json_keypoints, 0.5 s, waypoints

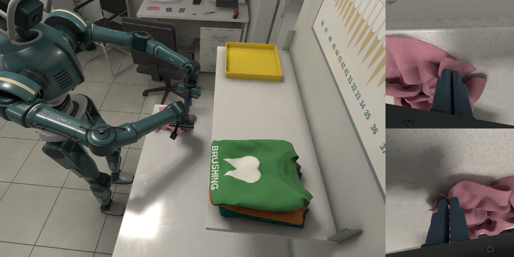R 569 -35 958, 1 34 -94, -100 5 0, 4. L 573 103 952, -11 -32 -94, 95 -30 -1, 2. Base. Camera 663 -710 1813, -5 62 -78, 100 7 0
{"right": {"points": [567.4, -76.4, 1070.4, 581.0, -35.8, 957.7, 557.3, -34.6, 957.8]}, "left": {"points": [586.4, 141.2, 1064.8, 583.6, 99.9, 951.6, 563.1, 106.5, 951.8]}, "base": [0.0, 0.0, 0.000]}

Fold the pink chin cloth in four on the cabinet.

{"right": {"points": [560.8, -117.8, 1118.8, 571.3, -77.0, 1006.0, 551.3, -76.4, 1006.2]}, "left": {"points": [574.0, 135.5, 1112.2, 576.1, 94.4, 999.0, 556.4, 97.9, 999.1]}, "base": [0.1, -0.1, 0.000]}
